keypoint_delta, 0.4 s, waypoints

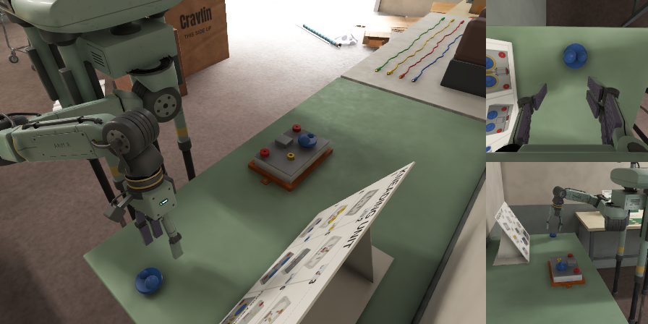R -179 530 362, 5 98 -19, -77 16 61, 70. Base. Camera 622, -2 66 75, 100 3 0

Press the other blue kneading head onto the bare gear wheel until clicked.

R466521440492519544483493535 B500500500
